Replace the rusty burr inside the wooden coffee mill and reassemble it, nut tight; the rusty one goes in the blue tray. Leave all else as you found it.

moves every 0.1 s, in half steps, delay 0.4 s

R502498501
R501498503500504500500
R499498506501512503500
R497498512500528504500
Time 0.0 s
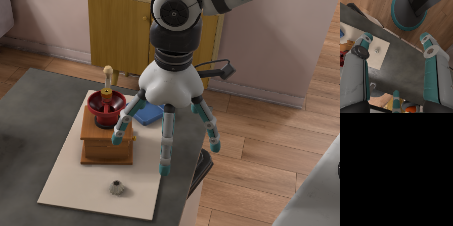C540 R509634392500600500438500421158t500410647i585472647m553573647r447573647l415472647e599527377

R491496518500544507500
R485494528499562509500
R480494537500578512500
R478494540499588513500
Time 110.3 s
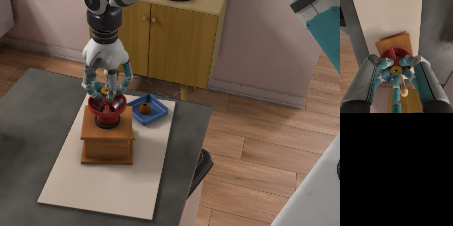C540 R473667463500600500436500577033t500475646i523492646m514519647r485519646l477493646e549556413

R503498499500394500500
R503498499500394500500
R504498500500392500500
R504498500500392500500
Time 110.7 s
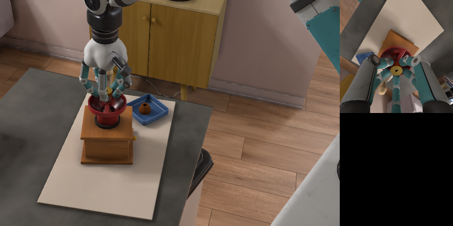C540 R474667463500600500402500518033t500475646i523492646m514519647r485519646l477493646e549556413

R502498501502394501500
R502498501502394501500
R503498499500394500500
R504498500500392500500
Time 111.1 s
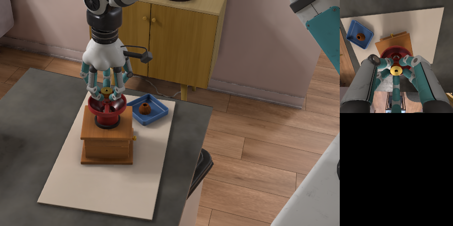C540 R474667462500600500424500435033t500475646i523492646m514519647r485519646l477493646e549556413

R504498500500392500500
R504498500500394500500
R503496499500398500500
R503498499500412500500
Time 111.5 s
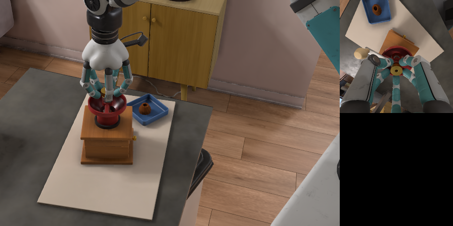C540 R473667462500600500482500402033t500475646i523492646m514519647r485519646l477493646e549556412

R502498501500434500500
R503498502500464500500
hold
R504498500500498500500
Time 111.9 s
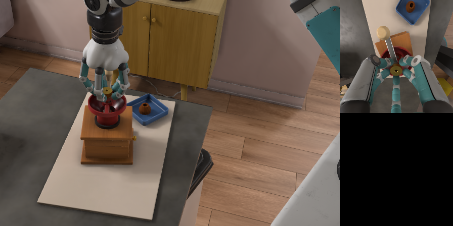C540 R473667462500600500555500416033t500475646i523492646m514519647r485519646l477493646e549556412

hold
R503498499t500501500i499500500m499498499r501500500l501500500
R503498499500502500500t500504500i496501500m497495499r503497500l504501500
Rm497496499
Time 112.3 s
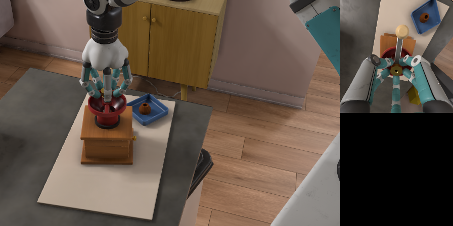C540 R473667463500600500572500431033t500475646i523492646m514519647r485519646l477493646e549556413

Rt500504500i496502500m497497500r502497500l504501500
Rt500504500i496502500m500501500r503496500l504501500
Rt500501500i500501500m499500500r500499500l502501500
R504498500499506502500t500502498i495501497m497495497r503496497l505501497
R504500500499524502500t500505497i491503495m493491495r506492495l509503495
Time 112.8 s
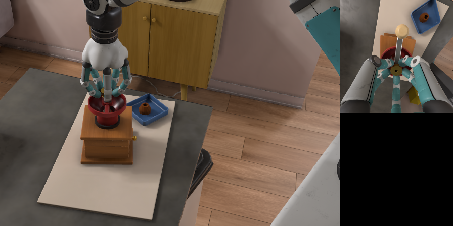C540 R473667462500600500572500431026t500479646i520493647m512517647r487517647l480494647e549557413

R504500500502546501500m494492495r505493495l508502495
R503500499502574501500i493503497m495494497r504494497
R503500499500596500500
R502500501500606500500t500506497i492503496m494493496r505494496l508503496
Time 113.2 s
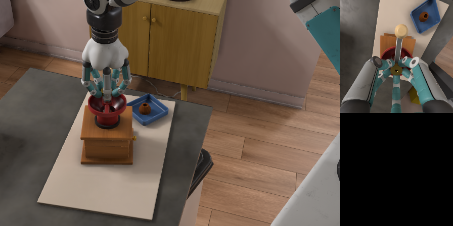C540 R474667462500600500563500422024t500480646i519494646m512516646r488516646l481494646e549556413

R502502501500606500500i490503495m493492495r506492496l509503496
R504502500499606502500t500507497i489504494m493491494r507491495l510503495
R504502500499608502500r506491495
R504502500500608500500
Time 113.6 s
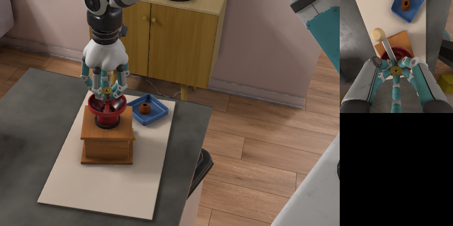C540 R473667462500600501509501400023t500480646i519494646m512515646r488516646l481494646e549556412

R503500499500606500500
R503500499500606500500
R503500499499608502500
R504500500499608502500
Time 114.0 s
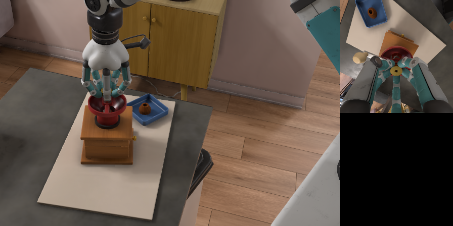C540 R474667462500600500436500423023t500480646i518494646m512515646r488516646l482494646e549556412

R504500500500606500500
R503500502500606500500
R502500501499608502500
R503500499499608502500
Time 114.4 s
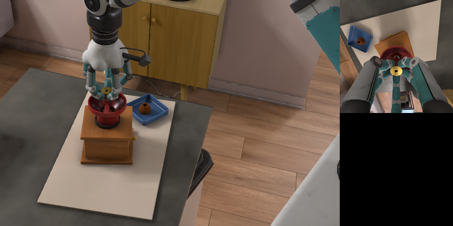C540 R474667462500600500400500501023t500480646i518494646m512515646r488516646l482494646e549556412

R503500499500606500500
R503500499500606500500
R504500500500608500500
R504500500499608502500
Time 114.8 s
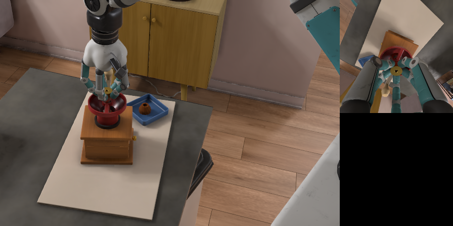C540 R473667462500600500423500564023t500480646i518494646m512515646r488516646l482494646e549556413

R503500499499606502500
R503500499500606500500
R503500499500608500500t500507496i490503495m492492495r507492494
R503500499500608500500
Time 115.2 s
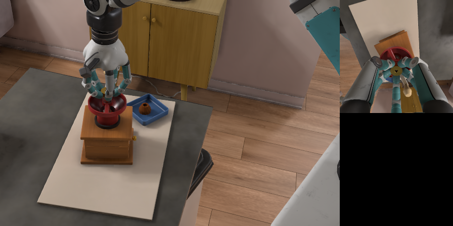C540 R473668462500600500501500600023t500480646i518494646m512515646r488516646l482494646e549557413

R504500500502608501500
R504500500502606501500
R503500499499606502500
R503500499499608502500
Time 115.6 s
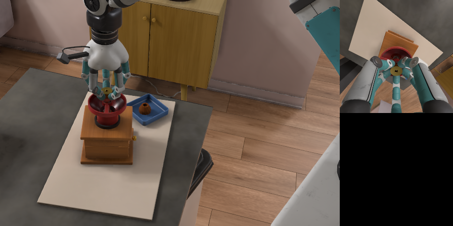C540 R473668462500600500564500577023t500480646i518494646m511515646r489516646l482494646e549557413

R503500499500604500500
R503500499500586500500
R503500499500566500500
R504500500500538500500
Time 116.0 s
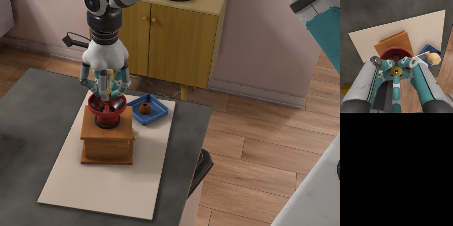C540 R473668462500600500600500499023t500480645i518494646m511515646r489516645l482494646e549557413

hold
hold
R503498499t500505498i492503496m494494496r505494497l508502496
R502496501500496500500t500502499i497501499m498498499r502498499l503501499
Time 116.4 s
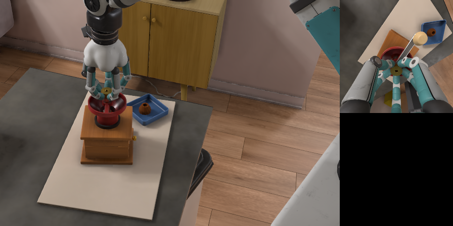C540 R473668462500600500592500460023t500480645i518494646m511515646r489516645l482494646e549557413

Rt500499500i501500500m500501500r500501500l499500500
hold
Rt500499500m501500500r500500499l499500500
R504498500499496502500t500499500i501499500m501500500r500500499
R504498500499478502500t500498500m501501500r499501500l499499500
